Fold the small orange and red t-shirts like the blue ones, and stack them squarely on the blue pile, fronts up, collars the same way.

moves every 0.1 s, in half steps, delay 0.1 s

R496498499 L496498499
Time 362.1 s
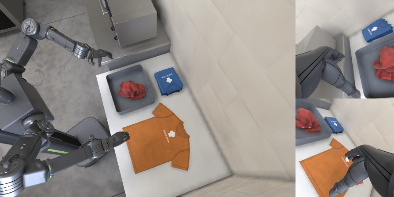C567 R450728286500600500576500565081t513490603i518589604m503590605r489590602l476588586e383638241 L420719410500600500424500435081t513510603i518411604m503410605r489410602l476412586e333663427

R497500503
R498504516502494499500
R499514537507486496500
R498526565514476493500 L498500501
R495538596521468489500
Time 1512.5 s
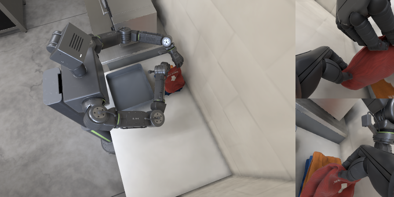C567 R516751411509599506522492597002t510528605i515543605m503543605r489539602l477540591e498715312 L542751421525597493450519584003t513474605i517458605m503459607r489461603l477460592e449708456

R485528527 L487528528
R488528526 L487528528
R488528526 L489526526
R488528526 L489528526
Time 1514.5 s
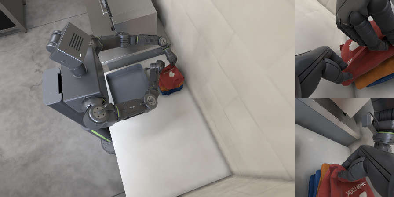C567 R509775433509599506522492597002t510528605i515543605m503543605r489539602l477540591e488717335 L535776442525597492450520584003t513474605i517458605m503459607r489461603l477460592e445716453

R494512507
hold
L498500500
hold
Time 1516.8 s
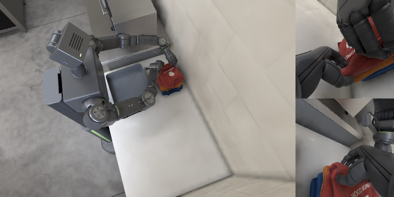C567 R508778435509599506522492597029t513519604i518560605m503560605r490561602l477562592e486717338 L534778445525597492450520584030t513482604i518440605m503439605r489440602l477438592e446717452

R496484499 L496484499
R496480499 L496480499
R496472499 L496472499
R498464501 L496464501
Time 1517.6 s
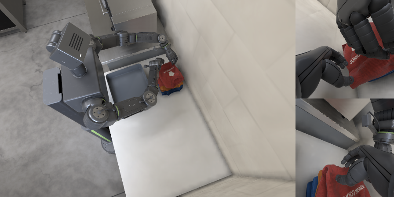C567 R507770436509599506522492597029t513519604i518560605m503560605r490561602l477562592e490713337 L534769446525597493450520584029t513481604i518440605m503439606r489440602l477438592e443714457

hold
hold
hold
hold
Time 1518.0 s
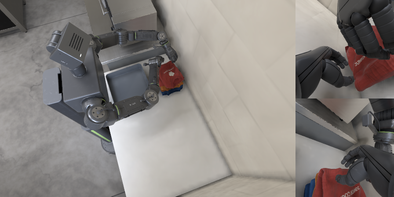C567 R507767437509599506522492597029t513519604i518560605m503560605r490561602l477562592e491711338 L534767446525597492450520584029t513481604i518440605m503439606r489440602l477438592e442713458

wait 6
R498490481500502502500 L501490488500500502500
R499482463499504504500 L505482479501500506500e515484498
R499470438497508505500 L511468464501500513500
R497460419496510507500 L516458450500500516500
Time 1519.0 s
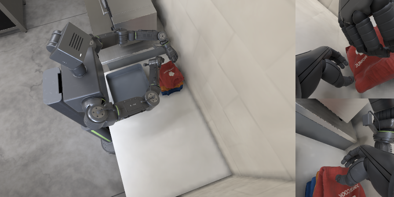C567 R507766434508600506523492597029t513519604i518560605m503560605r490561602l477562592e492711336 L534765445523597492449519584029t513481604i518440605m503439606r489440602l477438592e442713458

R499456405494514509500 L520452437501500521500
R500456399494514509500 L521450429501500521500
R500464399493516511500 L525448422501500523500
R501474402494518509500 L527450414501500521500
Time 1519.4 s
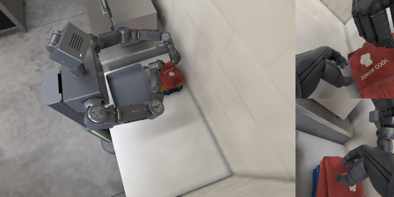C567 R507759420504600503530496595029t513519604i518560605m503560605r490561602l477562592e498711323 L537759435513599493448513584029t513481604i518440605m503439606r489440602l477438592e448708457

R502484408496522507500 L529452406501498515500
R503492412500524502500e509504422 L528456402500496508500
R502496418502526500500 L529458400
R501498422502526499500 L529460400500494500500e539484468
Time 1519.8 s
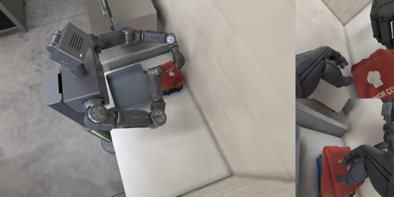C567 R508757406501600501541498591029t513519604i518560605m503560605r490561602l477562592e501711310 L542752421505600493446509584029t513481604i518440605m503439606r489440602l477438592e455705452

R502498426504526499500 L529464398e542482463
R505500431505526497500 L529466398500494500500
R505500437505524497500 L530468396
R504500443503524497500 L530470396500494500500
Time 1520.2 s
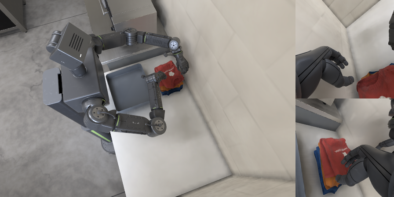C567 R509757395503600504553496584029t513519604i518560605m503560605r490561602l477562592e500713299 L547746406505600493444508582029t513481604i518440605m503439606r489440602l477438592e461702447

R503498447503524497500 L530474396
R503498453503524497500 L530476396500494498500
R504498460503522497500 L530478396
R504500466502520499500 L529480398
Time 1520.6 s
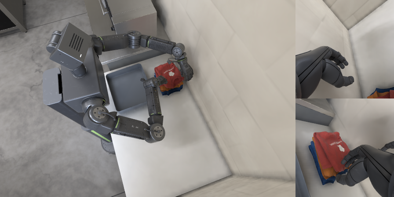C567 R509756387505600505564493577029t513519604i518560605m503560605r490561602l477562592e498715292 L552743390505600493441508581029t513481604i518440605m503439606r489440602l477438592e467701439

R502500474502518499500 L526486412500496500500
R502500482502514499500 L519490431
L510494457
R499498496 L503494478
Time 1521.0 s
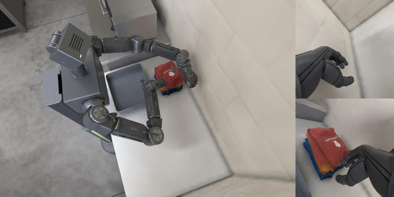C567 R510757383506600506571491570029t513519604i518560605m503560605r490561602l477562592e496717288 L556741377505600493440508580029t513481604i518440605m503439606r489440602l477438592e473699428

R498498500500502500500
hold
hold
hold
hold
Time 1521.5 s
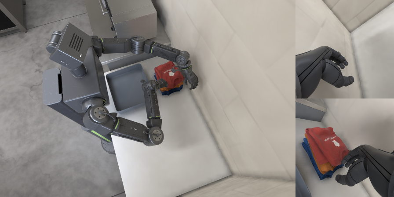C567 R511757382506600506571491569029t513519604i518560605m503560605r490561602l477562592e496717288 L557740375505600493440508579029t513481604i518440605m503439606r489440602l477438592e474698426

hold
R496500501 L495498503
hold
hold
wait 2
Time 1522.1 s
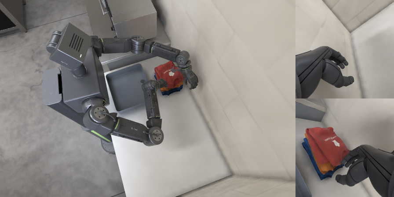C567 R510757383506600506571491569029t513519604i518560605m503560605r490561602l477562592e496717288 L557740375505600493440508579029t513481604i518440605m503439606r489440602l477438592e474698426

R501498488500496498500 L493502504t500503500i500497500m500497500r500497500l500497500
R505500472502494499500 L487504509502502500500
R510502451503488497500e496480439 L482508516
R514506433505484497500e491472420 L476512523503504503500e492500523
R517506422505480497500 L473516526505504503500
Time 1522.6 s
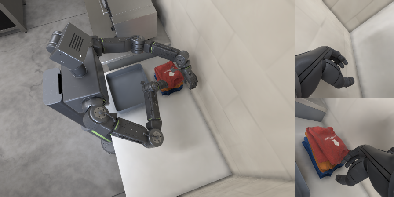C567 R511757380507600507569490571029t513519604i518560605m503560605r490561602l477562592e496716284 L556741376505600494440508580035t513484604i518437605m503437606r489437602l477435592e473699428

R519508416505478497500 L470520530505506503500
R519510416505476495500 L467526533505506503500
R520512418505474495500 L464532537505506503500
R522514425505472495500 L459540541507506506500
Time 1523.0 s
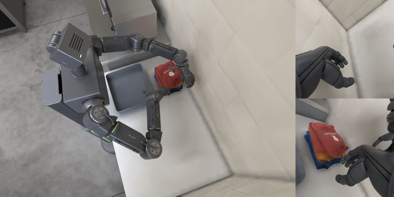C567 R514758367508599511561487578029t513519604i518560605m503560605r490561602l477562592e493711269 L552744381503600496442505582035t513484604i518437605m503437606r489437602l477435592e471700432

R527516432507470496500 L454546544509508506500
R528516443507472496500 L450550543511508507500
R530518452507476496500 L449554541511508507500
R528518460507478496500 L446556534511506507500
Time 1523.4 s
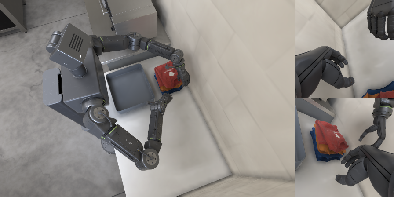C567 R519761356508598516546482587029t513519604i518560605m503560605r490561602l477562592e489703257 L544752388500600501446499584035t513484604i518437605m503437606r489437602l477435592e466703439

R525518467507480498500 L445558530509506506500
R519520474507482498500 L443560523509506506500
R518518478507484498500 L441560521509506506500
R513520482507484498500 L440562516509506506500
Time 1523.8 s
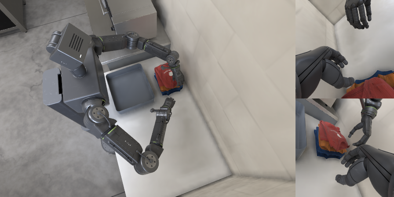C567 R522764351508598520537479590029t513519604i518560605m503560605r490561602l477562592e489699255 L537760392497600506448493585035t513484604i518437605m503437606r489437602l477435592e462706443

R512518484505484497500 L443560515509504506500
R507516489505488497500 L450554512507504506500
R506512493502490499500 L461542509
L474526506503502503500
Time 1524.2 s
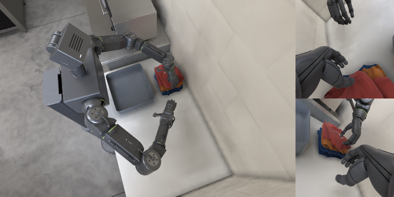C567 R525767348507597524529475592029t513519604i518560605m503560605r490561602l477562592e492694256 L529769395494599511451488586035t513484604i518437605m503437606r489437602l477435592e457710446

hold
hold
hold
hold
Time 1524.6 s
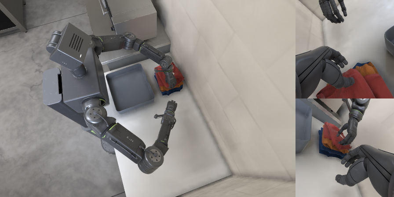C567 R525768348507597525526474593029t513519604i518560605m503560605r490561602l477562592e495690258 L526773395493599512452486586035t513484604i518437605m503437606r489437602l477435592e456711446

hold
hold
hold
R495498505
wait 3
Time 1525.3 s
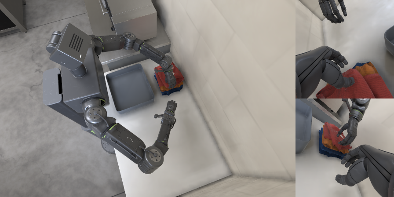C567 R525768348507597525526474593029t513519604i518560605m503560605r490561602l477562592e494691258 L526773395493599512452486586035t513484604i518437605m503437606r489437602l477435592e456711446

R496498501
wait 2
L498504500
L500510500
L500518500e506502491
L500524500
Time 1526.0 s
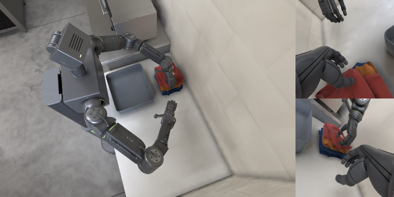C567 R525768348507597525526474593029t513519604i518560605m503560605r490561602l477562592e494691258 L526774395493599512452486586035t513484604i518437605m503437606r489437602l477435592e456712446

L500528498
L500530498
L500532498
L500530500
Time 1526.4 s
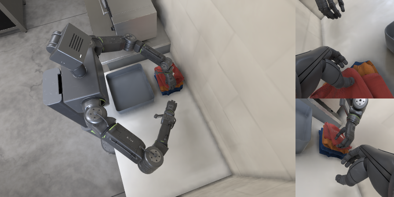C567 R525768348507597525526474593029t513519604i518560605m503560605r490561602l477562592e494691258 L526779395493599512452486586035t513484604i518437605m503437606r489437602l477435592e457713444

L500526500
L498520500
L499514498
hold
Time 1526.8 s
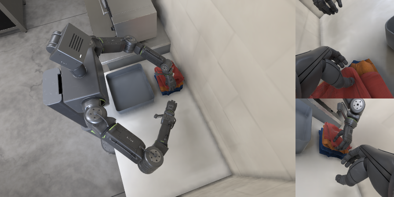C567 R525768348507597525526474593029t513519604i518560605m503560605r490561602l477562592e494691258 L527783395493599512452486586036t513485604i518437605m503437606r489437602l477435592e457715442

hold
L498500501
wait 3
Lt500498500m500501500r500501500
Lt500494500i500505500m500506500r500506500l500505500
hold
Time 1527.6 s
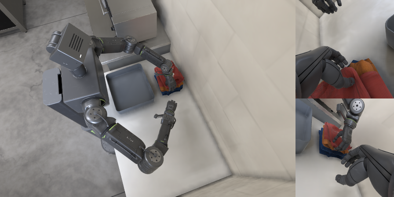C567 R525768348507597525526474593029t513519604i518560605m503560605r490561602l477562592e494691258 L527783395493599512452486586036t513485604i518437605m503437606r489437602l477435592e457715442

Lt500495500i500505500m500506500r500506500l500505500
Lt500495500i500505500m500506500r500506500l500505500
Lt500495500i500505500m500506500r500506500l500505500
Lt500495500i500505500m500506500r500506500l500505500
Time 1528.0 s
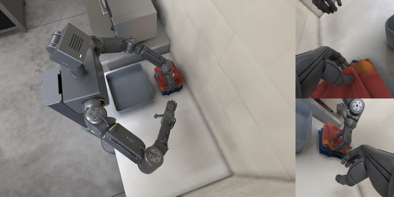C567 R525768348507597525526474593029t513519604i518560605m503560605r490561602l477562592e494691258 L527783395493599512452486586024t512479605i518443605m503444606r489444603l476441592e457715442

Lt500495500i500505500m500506500r500506500l500506500
Lt500495500i500505500m500506500r500506500l500506500
Lt500494500i500505500m500506500r500506499l501506500
Lt500494500i500505500m500506500r500506499l501506500
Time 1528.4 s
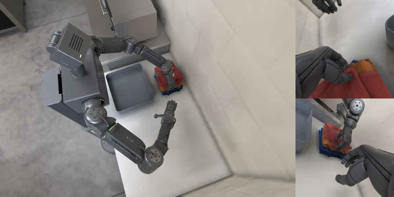C567 R525768348507597525526474593029t513519604i518560605m503560605r490561602l477562592e494691258 L527783395493599512452486586011t512474605i518449605m503452606r489452603l476448592e457715442

Lt500493499i500505500m500507499r500506500l500506500
Lt500493499i500506500m500507499r500505500l500506500
Lt500493499i500506499m500506499r500505500l500506500
Li500507498
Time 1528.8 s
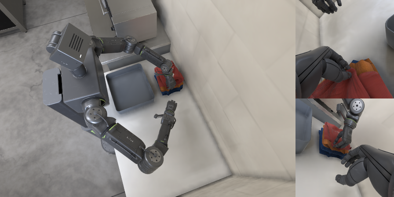C567 R525768348507597525526474593029t513519604i518560605m503560605r490561602l477562592e494691258 L527783395493599512452486586001t512470605i518454606m503458606r489459602l477456592e457715442

Lt501492498
Lt502483494i499509497m501506497
Lt503475489i498513494m501509495
Lt503474488i498514494
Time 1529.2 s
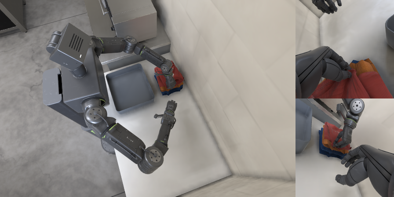C567 R525768348507597525526474593029t513519604i518560605m503560605r490561602l477562592e494691258 L527783395493599512452486586000t513469605i518457606m503459607r489462602l477460592e457715442

Li499514494
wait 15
L496496499
L496492499
L494486501
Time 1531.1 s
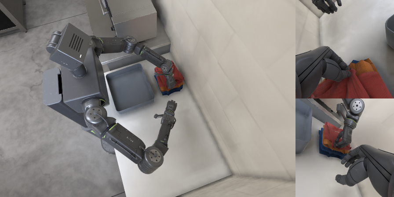C567 R525768348507597525526474593029t513519604i518560605m503560605r490561602l477562592e494691258 L527783395493599512452486586000t512467605i515456606m502460606r489462602l477460592e457715442

L492482500500502500500
L492480500
L492478500
L492480500500502500500
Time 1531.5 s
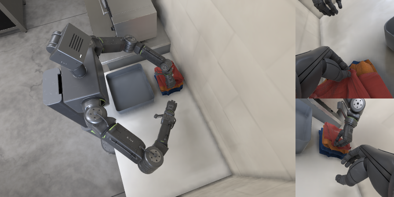C567 R525768348507597525526474593029t513519604i518560605m503560605r490561602l477562592e494691258 L526781395493599512452486587000t512467605i515456606m502460606r489462602l477460592e456714444

L492484500
hold
hold
hold
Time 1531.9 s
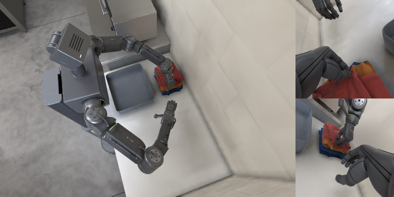C567 R525768348507597525526474593029t513519604i518560605m503560605r490561602l477562592e494691258 L525779395493599513453486587000t512467605i515456606m502460606r489462602l477460592e456713445

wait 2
L494498499498502500500
L490498500
L486500499499504498500
L480500497499506498500
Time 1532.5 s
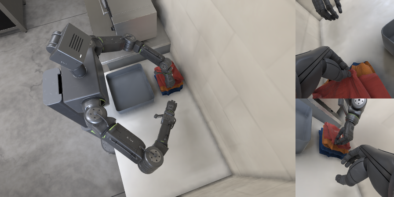C567 R525768348507597525526474593029t513519604i518560605m503560605r490561602l477562592e494691258 L524778395493599512454486588000t512467605i515456606m502460606r489462602l477460592e455713445

L478502497499506498500
L476502498498506500500
L476502498498506500500
L474502498498506500500
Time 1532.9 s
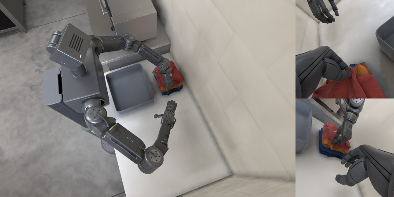C567 R525768348507597525526474593029t513519604i518560605m503560605r490561602l477562592e494691258 L522779394495599511456487589000t512467605i515456606m502460606r489462602l477460592e454714446

L474500496496506499500
L476502498496506499500
L478500499498506500500
L482500498
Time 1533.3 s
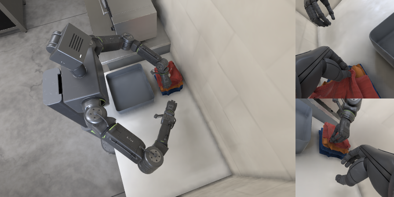C567 R525768348507597525526474593029t513519604i518560605m503560605r490561602l477562592e494691258 L518779394496599510459489591000t512467605i515456606m502460606r489462602l477460592e452715448

hold
L492500498500502500500
L496500501
hold
hold
